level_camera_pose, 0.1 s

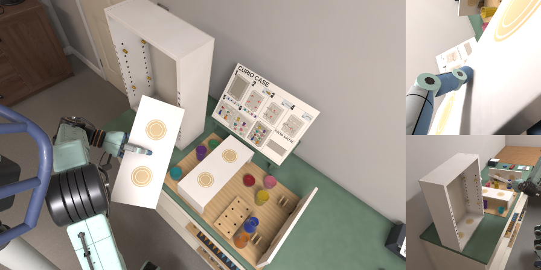R -145 729 428, 92 38 -5, -28 77 58, 24, tips 0 -8 146, 22 14 148, -21 14 147. Base. Camera 1071, 5 82 57, 100 -7 0
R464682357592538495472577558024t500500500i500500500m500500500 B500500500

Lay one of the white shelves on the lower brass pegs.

R458684364595531509468585542009t500518489i499498498m500498499
